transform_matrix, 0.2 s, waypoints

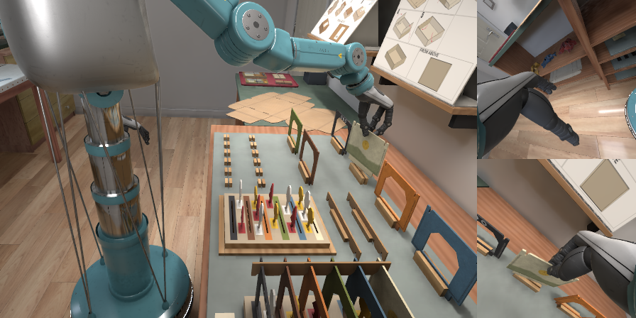R 596 -448 996, 5 -3 -100, 86 -50 6, 0, tips 14 37 125, 21 50 125, 4 54 125. L 144 310 718, -1 0 -100, -100 0 1, 96, tips 15 12 123, 21 -106 124, 4 -106 125. Base. Camera -135 -883 1317, 50 72 -49, 84 -54 5
right matrix: 0.500 0.865 0.053 0.596 0.866 -0.499 -0.030 -0.448 0.001 0.061 -0.998 0.996; gripper: 0.000; thumb: 0.014 0.037 0.125; index: 0.021 0.050 0.125; middle: 0.004 0.054 0.125
left matrix: -0.001 -1.000 -0.011 0.144 -1.000 0.001 0.000 0.310 0.000 0.011 -1.000 0.718; gripper: 0.096; thumb: 0.015 0.012 0.123; index: 0.021 -0.106 0.124; middle: 0.004 -0.106 0.125
base: 0.000 0.000 0.000

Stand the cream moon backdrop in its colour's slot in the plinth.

right matrix: 0.500 0.865 0.054 0.596 0.866 -0.499 -0.030 -0.448 0.001 0.061 -0.998 1.006; thumb: 0.015 0.042 0.123; index: 0.021 0.049 0.125
left matrix: 0.000 -1.000 0.000 0.144 -1.000 0.000 0.000 0.310 0.000 0.000 -1.000 0.718
